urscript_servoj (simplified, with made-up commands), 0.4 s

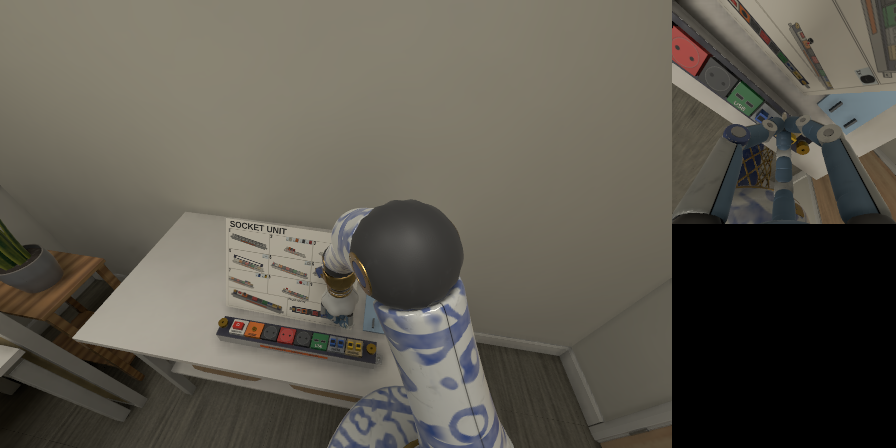R joints -49 26 -17 123 13 33 99, 372 211 124, 0 -2 -100, 25 -97 1, 2, tips 0 -8 146, 8 4 146, -8 5 146. Torso joints 582. Base. Camera 21 165 812, 72 12 -69, 16 -99 0
servoj([-0.8586, 0.4625, -0.2978, 2.1400, 0.2199, 0.5793, 1.7247])
rq_move(252)
set_thumb([0.000, -0.008, 0.146])
set_index([0.008, 0.004, 0.146])
set_middle([-0.008, 0.005, 0.146])
set_torso([0.582])
set_base([0.000, 0.000, 0.0000])

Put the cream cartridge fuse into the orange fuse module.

servoj([-1.0392, 0.5901, -0.2423, 1.8859, 0.2050, 0.6971, 1.8666])
rq_move(255)
set_thumb([0.000, -0.002, 0.144])
set_index([0.001, 0.001, 0.142])
set_middle([0.000, 0.000, 0.141])
